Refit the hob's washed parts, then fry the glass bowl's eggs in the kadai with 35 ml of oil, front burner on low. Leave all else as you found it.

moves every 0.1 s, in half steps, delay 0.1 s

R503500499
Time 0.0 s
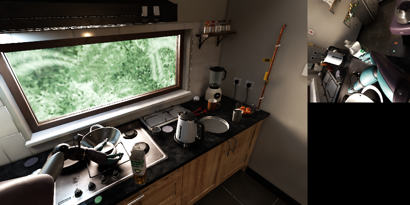C527 R441643400548526584573541445096t515488623i521606624m504606625r487607622l472604602e389635287

R503496499
R503488499e500490500
R503476499e500476500
R503462499e500462500
R503450499e500452500
R503440499e500446500
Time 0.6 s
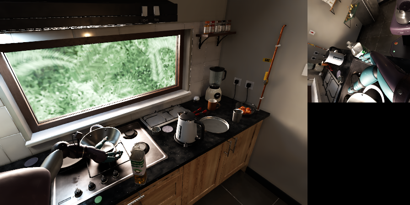C527 R441637400548526584573541445096t515488623i521606624m504606625r487607622l472604602e389630287

R503432499e502440501
R504436500e502442501
R504444500e500448500
R503448499e500450500
R503452499e498452499
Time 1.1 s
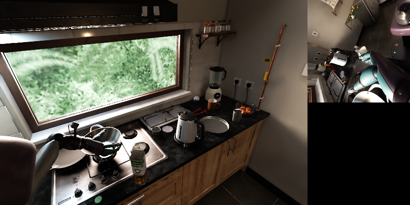C527 R441624400548526584573541445096t515488623i521606624m504606625r487607622l472604602e389618287

R504446497e501448498
R504450497e499450497
R503444499e500448500
R503448499e500448500
R503446499e500448500
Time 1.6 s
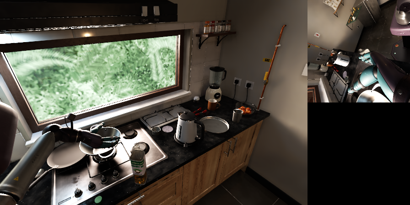C527 R441613400548526584573541445096t515488623i521606624m504606625r487607622l472604602e389607287

R504448500e500448500
R503448499e500450500
R503450499e500452500
R503452499e500454500
R504454497e498454499
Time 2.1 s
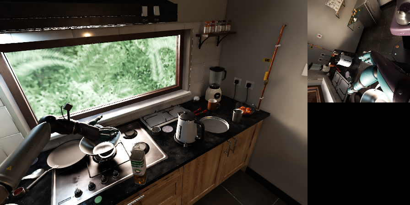C527 R441602400548526584573541445096t515488623i521606624m504606625r487607622l472604602e389596287

R505450498e498450499
R504448500e498448499
R504452500e498448499
R503464499e498458499
R503478499
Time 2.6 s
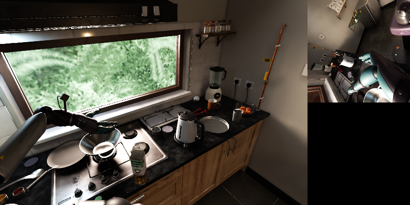C527 R441592400548526583573541445096t515488623i521606624m504606625r487607622l472604602e389586287

hold
hold
hold
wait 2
B500502500
B501509500
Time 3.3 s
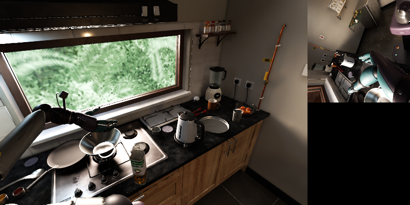C527 R441591400548526584573541445096t515488623i521606624m504606625r487607622l472604602e389584287

B503520500
B505532500
R497498496 B506542500
B507550500
B507557500
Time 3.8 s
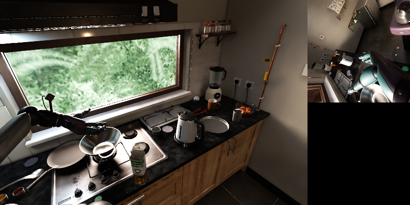C527 R425591394548526584573541445096t515488623i521606624m504606625r487607622l472604602e373584281

B508562500
B508564501
B509564501
B509563500
B508561500
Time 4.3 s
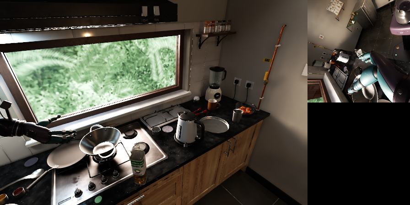C527 R394591382548526584573541445096t515488623i521606624m504606625r487607622l472604602e343584269

B507556500
B506548500
B506539500
B504530500
B503519500
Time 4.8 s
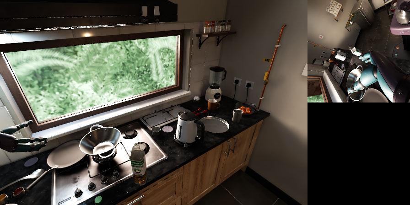C527 R372591374548526584573541445096t515488623i521606624m504606625r487607622l472604602e321584261

B501508500
hold
hold
hold
hold
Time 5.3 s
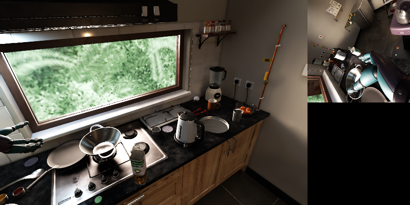C527 R371591373548526584573541445096t515488623i521606624m504606625r487607622l472604602e319584260

hold
hold
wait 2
Rr500499500
Ri501500500m501500500r500480501l501492504
Ri502500500m502500500r501448487l503463506
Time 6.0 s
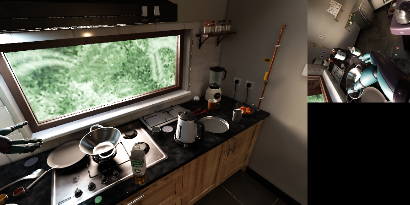C527 R371591373548526584573541445096t515488623i521606624m504606625r487600622l472602603e319584260

Ri502500500r502439457l507440486
Rr502461448l506449460
Rr502488463l507477456
Rr501499489l501496476
Rr500500498l500500492
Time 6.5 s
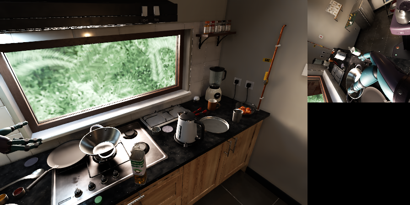C527 R371591373548526584573541445096t515488623i523606624m506606625r490540569l479538564e319584260

R503500499t500505501i500494501m500495500r500501497l500501495
R499506502496492498500e496514494
R494512504493484496500t500505501m500495500r500500498e493528487
R487522507488474494500t500505501i500498500m500499500r500500499l500500499e493534479
R484528510484466492500t500501500i501500500m500498500e496532473
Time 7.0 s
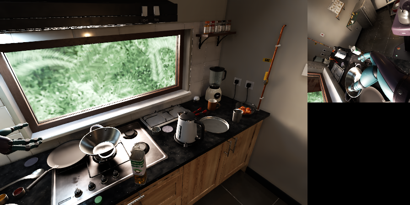C527 R369593374542528586578538449091t515494624i523599625m506601625r490540566l479539560e318588258

R483532512480462490500
R482534513480458490500i500501500
R481534515479458492500
R479536514479458494500
R478536516477458497500
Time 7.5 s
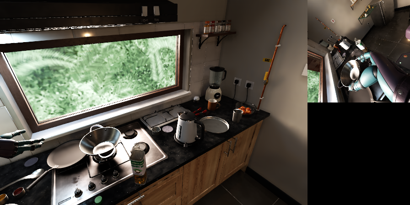C527 R364601377518539590592526470090t515494624i524600625m506599625r490540566l479539559e320586251

R478536516476458499500
R478536518476458499500
R478536518478458500500
R475538519478458495500
R474538520479458494500
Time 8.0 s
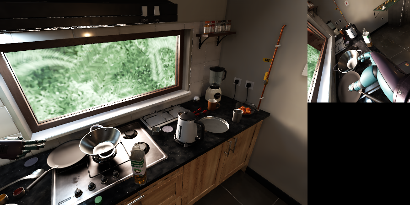C527 R357610381492554584598521496090t515494624i523600625m506599625r490540566l479539559e327572250

R473538522481458488500
R471538521483458485500
R471540521486458479500
R469540520487458478500
R469540522487460478500
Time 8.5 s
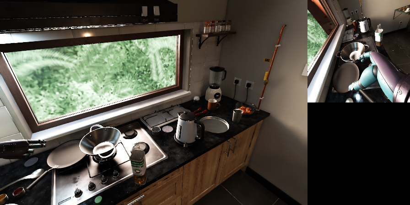C527 R349619385476566571597509524090t515494624i523600625m506599625r490540566l479539559e332563255

R469540522487460478500
R468540524488460478500
R466540523489460477500
R466538523489460477500
R464538522489460477500
